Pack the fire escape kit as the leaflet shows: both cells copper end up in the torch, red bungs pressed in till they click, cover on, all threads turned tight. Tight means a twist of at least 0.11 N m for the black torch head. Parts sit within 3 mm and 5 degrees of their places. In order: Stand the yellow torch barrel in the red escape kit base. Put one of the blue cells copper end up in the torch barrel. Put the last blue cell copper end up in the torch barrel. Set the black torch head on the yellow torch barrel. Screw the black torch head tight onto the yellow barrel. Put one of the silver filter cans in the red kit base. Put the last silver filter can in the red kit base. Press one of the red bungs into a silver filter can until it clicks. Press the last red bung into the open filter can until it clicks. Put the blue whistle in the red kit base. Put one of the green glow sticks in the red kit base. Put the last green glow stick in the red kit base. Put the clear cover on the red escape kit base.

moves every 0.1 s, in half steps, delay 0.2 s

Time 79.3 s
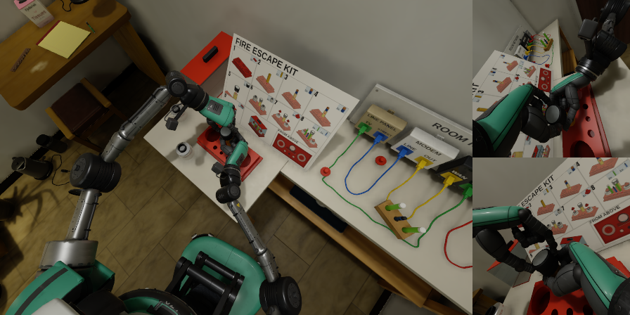C570 R472667332449528581585500553003t518534622i519556623m506547561r490543556l478542551e511681206 L475658328500600501412500548024t516479624i515426625m507455562r490458556l478458551e395627288

L499498498498512501500
L497498499
hold
L499498498500500500500t500493499i501509499
L499498498500502500500t500499500i500501500
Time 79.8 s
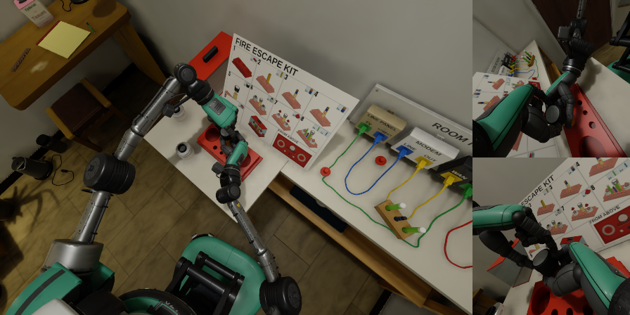C570 R472667332449528581585500553003t518534622i519556623m506547561r490543556l478542551e511681206 L474658328500600500422500562024t516479624i515426625m507455562r490458556l478458551e403625287

L499498498500500500500t500501500i500499500
L500498500500494500500t500502500i500499500
L498500501500474500500t500502500i500499500e456506508
L498500501500438500500t500503500i500499500
L497500499500412500500t499505500i500497499m500501504r500501502l500501501
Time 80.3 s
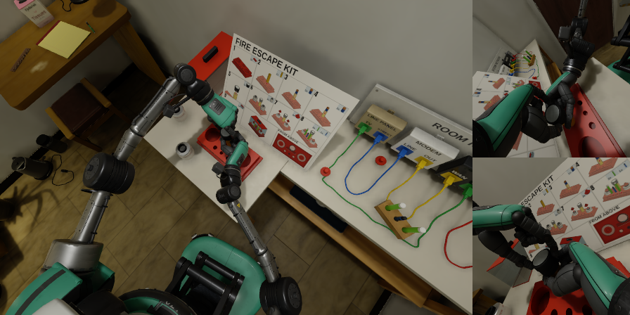C570 R473667332449528581585500553003t518534622i519556623m506547562r490543556l478542551e511681206 L475658328500600501417499556027t516481624i515423626m507455562r490458556l478458551e399626288

L498498496499402498500i500497499m500501506r500502506l501502505
L500500496499402498500m500500506l500501504
L503498496499402498500i500499500m500500506l500501503e440484494
L503498496499402498500i500501500m500500505r500500502l500500502
L501498497501402497500m500501504r500500502
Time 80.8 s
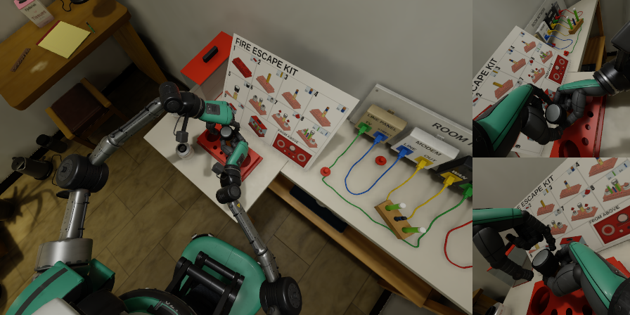C570 R473667332449528581585500553003t518534622i519556623m506547562r490543556l478542551e511681206 L474658328499600500403499475033t515486624i515419625m507456570r490460562l478460555e377627288

L501500497500402500500r500500502l500500502
L502498499500400500500m499500502r500500502
L502500499500400500500r500500502l500500502e552478503
L502498499500400500500
L501498497500402500500l501501502
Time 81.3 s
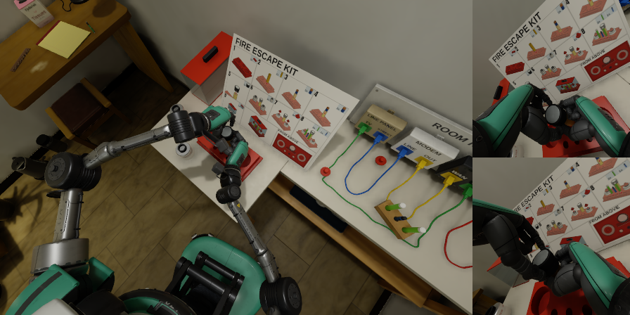C570 R473667332449528581585500553003t518534622i519556623m506547562r490543556l478542551e511681206 L475658328500600500459500409033t515486624i515420625m506456574r490460565l478460558e381622289

L501500497500402500500e588486495
L501500497498414501500t500495500i500505500
L501498497499442503500
L499498498499470503500t500495500i500505500
Lt500496500i500504500
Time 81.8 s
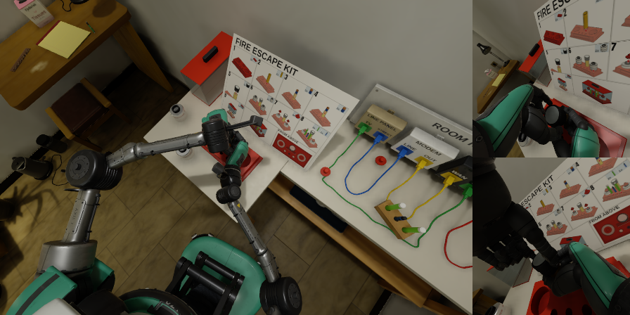C570 R473667332449527581585500553003t518534622i519556623m506547562r490543556l478542551e511681206 L475658328500600500534500406028t515483624i515424625m506456575r490460566l479461560e399619287

L499500498500502500500t500501500i500501500
L499500498500506500500t500496500i500504500m500500499l500500499
L499500498500506500500t501491499i501509499m501500497r500500497l500500498
L499500498500504500500t501486498i502514498l501500497
L500500500500522500500m500500497r500500497
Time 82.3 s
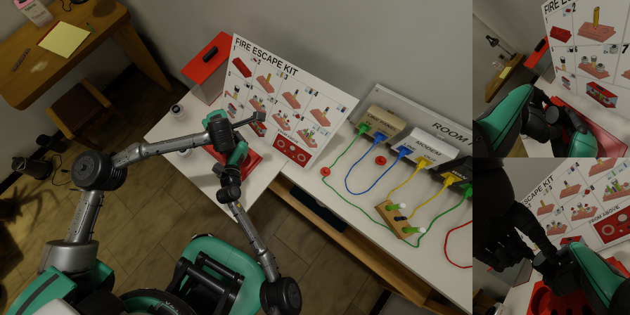C570 R473667332449527581585500553003t518534622i519556623m506547562r490543556l478542551e511681206 L475658328500600500535500406025t515481624i515426625m506456573r490460565l479461559e400619287

L500500500498560501500t500485497i501515497m500500497r500500497l501499497
L498500501498590501500m500500497e418504508
L496500500500600500500m500500497r500500497l500500498
L497500499499600498500m500500497r500500497l500500498
L500500500499600498500e433518498
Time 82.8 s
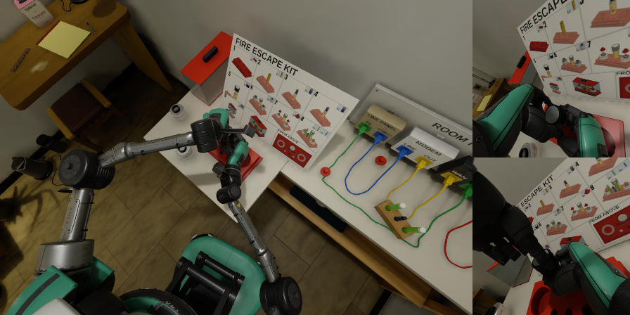C570 R472667332449527581585500553003t518534622i519556623m506547561r490543556l478542551e511681206 L475658328499600500480500402024t516480624i515427625m506456568r491460560l479460555e386620289

L498500501500602500500m500500497r499499498l500499498
L498500501500602500500
L498500501499602498500
L498500501499602498500m500499498r500499499l500499499
L499500503499602498500
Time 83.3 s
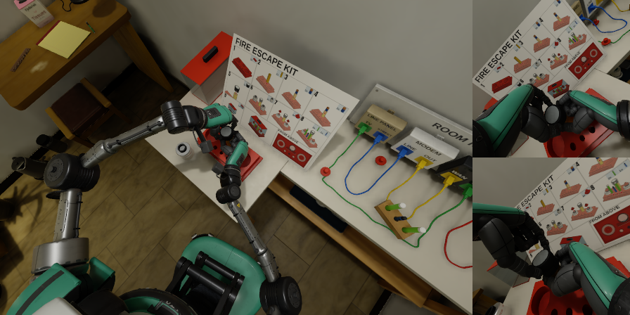C570 R472667332449528581585500553003t518534622i519556623m506547561r490543556l478542551e511681206 L475658328499600500410499457023t516480624i515427625m506456564r490459558l479460552e376626288

L499500503499600498500e562506505
L500500500499598498500t499486497r500499499l500499499
L500498500500594500500
L499498498500584500500
L499498498500550500500
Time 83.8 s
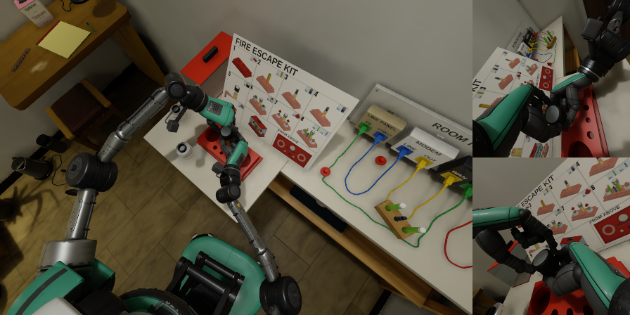C570 R472667332449528581585500553003t518534622i519556623m506547561r490543556l478542551e511681207 L474658328500600501410500543024t516479624i515426625m506455563r490458556l478458551e393627289

L499498498498518501500
hold
hold
L499500498500502500500t499491498i502511498r500499500
Lt500497500i501503500r500499500
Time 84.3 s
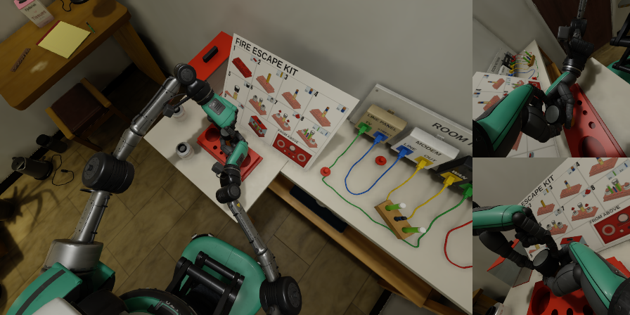C570 R472667332449528581585500553003t518534622i519556623m506547561r490543556l478542551e511681206 L474658328500600500421500562024t516479624i515426625m506455563r490458556l478458551e402625287

L500498500500498500500t500501500i500499500r500501500
L500498500500484500500t500501500r500501500
L500500500500452500500t500502500i499499500e431512511
L497500499500420500500t500503500i500499500
L496498497500406500500t500505500i500496500m500501502r500500502l500501501
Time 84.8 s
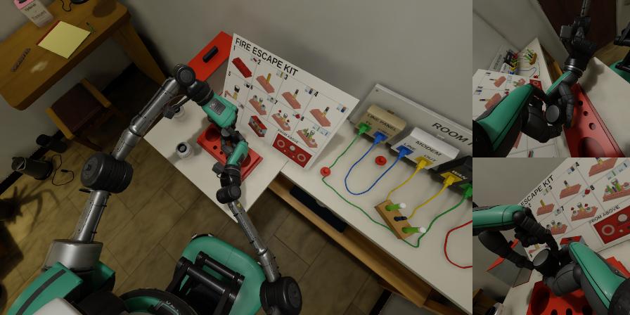C570 R473667332449528581585500553003t518534622i519556623m506547562r490543556l478542551e511681206 L475658328500600500413499550027t516481624i515423626m506455563r490458556l478458551e396626288

L498498496499402498500i500496500m500501506r500501504l500502504
L503500496499402498500t499503500i500498500m500502507r500501503l501502506
L504500498501402497500m500501507r500501506l500501504
L501498497501402497500i500501500m500500505l500500503e478472498
L501498497499400498500m500499504r500500504
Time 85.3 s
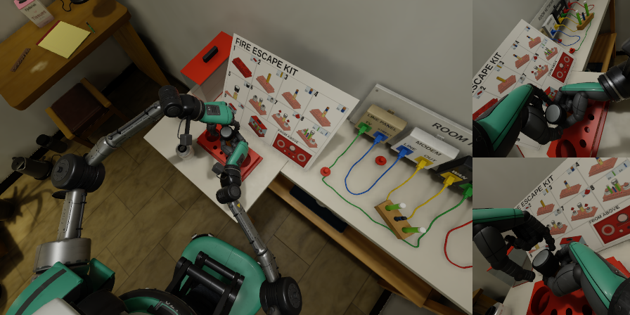C570 R473667332449528581585500553003t518534622i519556623m506547562r490543556l478542551e511681206 L475659328499600500406499465033t515486624i515419626m506457570r490460561l478460556e376626288

L499498498499400498500l501500502
L502498499500402500500r500500502l501501502
L502498499500402500500
L502498499500400500500e575480500
L501498497498400501500
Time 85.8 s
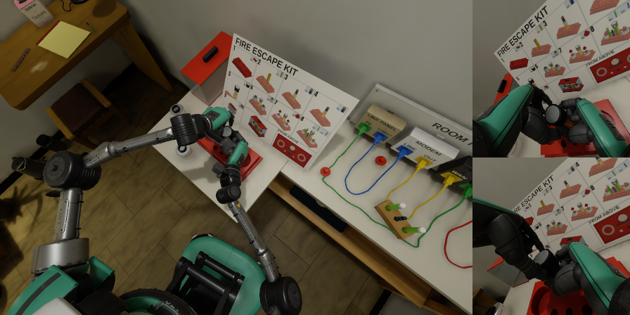C570 R472667332449527581585500553003t518534622i519556623m506547562r490543556l478542551e511681206 L475658328500600500469500405033t515486624i515420626m506456574r490460566l479461559e383621289

L501498497499406503500
L500500496499432503500
L499500498499462503500
hold
L499500498500496500500
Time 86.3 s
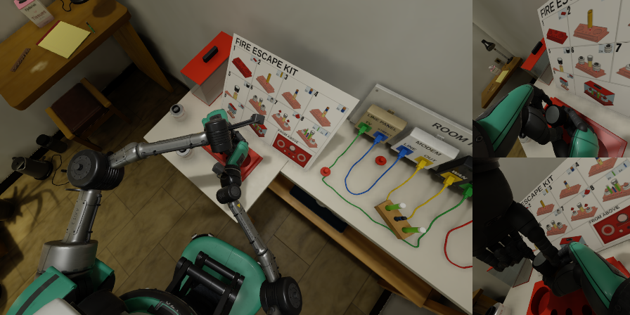C570 R473667332449527581585500553003t518534622i519556623m506547562r490543556l478542551e511681206 L475658328500600500535500406033t515486624i515420626m506456574r490460566l479461559e400619287

hold
hold
L500500496t500497500i500503500
L500500496498502501500t500495500i500505500
Li500505500
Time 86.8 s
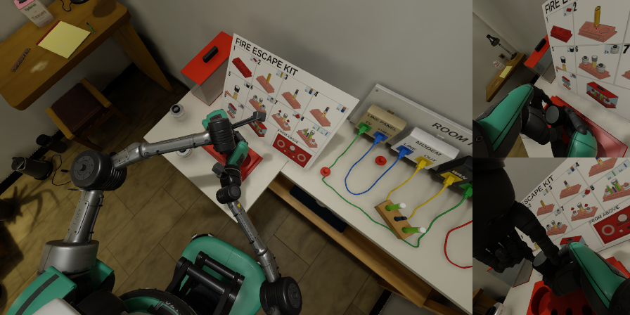C570 R473667332449527581585500553003t518534622i519556623m506547562r490543556l478542551e511681206 L475658327500600500537500407032t515486624i515421626m506456574r490460566l479461559e400619287

L499498498500504500500t500496500i500502500
Lt500496500i501500500
Lt500496500
L500500500500502500500t500496500e497492499
L500500500500510500500t500496499i500508499
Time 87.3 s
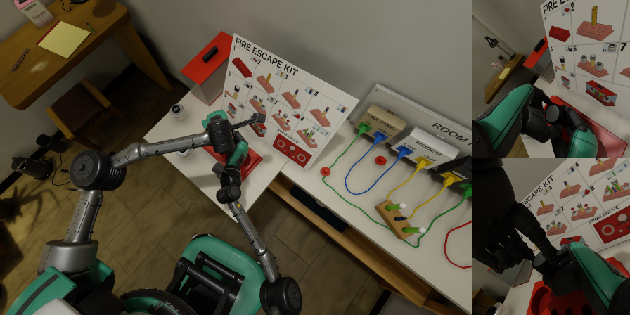C570 R473667332449527581585500553003t518534622i519556623m506547562r490543556l478542551e511681206 L475658327499600500535500406025t515480624i515423626m506456574r490460566l479461559e400619287

L500498500500540500500t501486497i501519496m500500497r500500498l500500498
L498500501500574500500t502476494i503527493r500500497
L496500502499592498500t502474492i504528492m500500497l501500497
L497500499499596498500t502473492m500500497r500500497e420510503
L500498500500596500500i504527492m500500497r500500497l501499498
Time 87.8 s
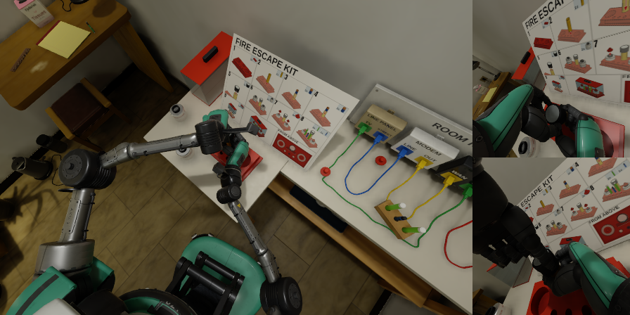C570 R473667332449527581585500553003t518534622i519556623m506547561r490543556l478542551e511681206 L475658327499600500490500401022t515478624i515426625m506456571r491460563l479461557e388620289

L500498500500596500500m500500497l500500498
L500500500500596500500m500500497r499500497l500500498
L498500501501596497500
L498498501501596497500m500500497r500499497l500499498e496516500
L500498500502588499500
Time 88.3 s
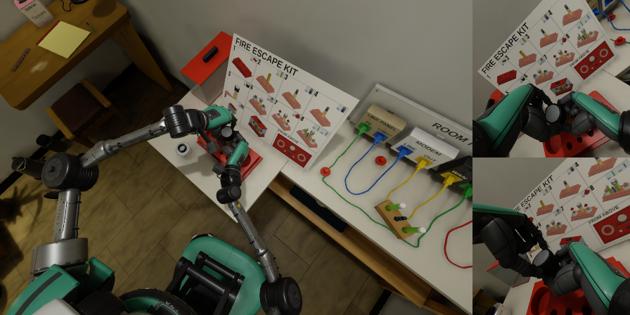C570 R473667331449527581585500553002t518534622i519556623m506546561r490543556l478542551e511681206 L475658327499600500417499444022t516478624i515426625m506456567r490460559l479461554e375624288

Ri501483492 L502498499502558499500
Lt498473492m500499498r499499499l500499499
hold
Lt495474492i504528492r500499499l500499499
L501500497500504500500
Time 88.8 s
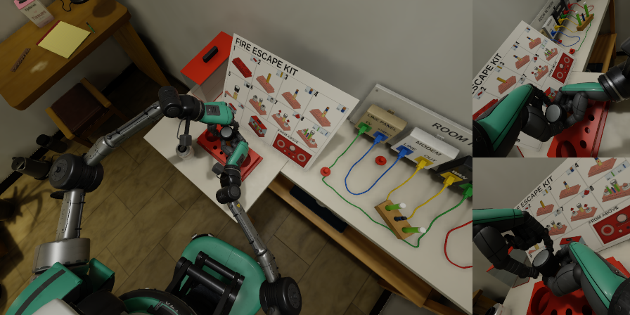C570 R473667332449527582585500553002t519534623i518556623m506546560r490543556l478542551e511681206 L474658328500600501402500482022t520478624i514426625m506455563r490459557l478459552e377626288

L501500497500522500500
L498500496500536500500t495473492i505528492r499499499
L498500496499528498500
Lt493474492
L499498498500504500500
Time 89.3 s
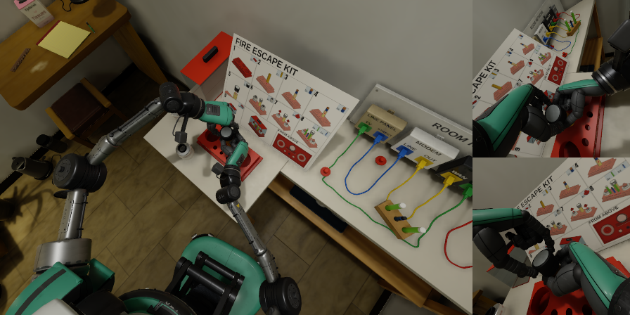C570 R473667332450527582585500553002t519533623i518556623m506546559r490543556l478542551e511681206 L474658328500600500400500499022t519477624i514426625m506455563r490457556l478458551e380627289

hold
hold
Rt499521492i501487495m500500502 L499500498500496500500t495480495i504522495
Rt499507498i500496499m500500501 L499500498500490500500t498493499i501508499
Rt500499500i500501500 L499498498500492500500t500501500i500499500
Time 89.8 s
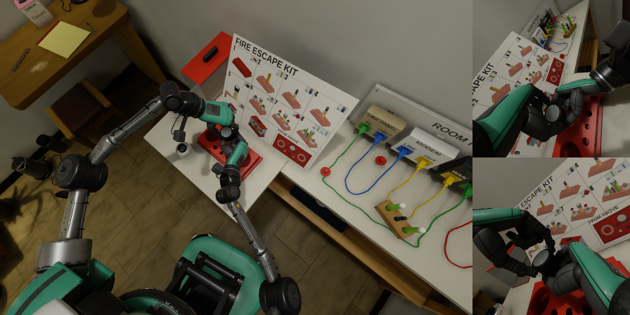C570 R473667332450527582585500553002t519533623i518556623m506546559r490543556l478542551e511681206 L474658328500600500400500498022t518478624i514426625m506455563r489457556l478458551e380627289

R501496497 L499496498500496500500t501501500i500499500
R503496496t500499500i500501500 L501488497500498500500t501501500i500498500
R503498494t500499500i500502500 L500476500t500501500i500498500
R503498494t499494500i500508501m500498503r500499502l500499501 L500466500t499507500i500495500m500500502r500501501l500501501
R503498494t498486501i499518502m500498508r500496503l500498505 L499464498500494500500t498509500i501493500m500501506r501503503l500500503
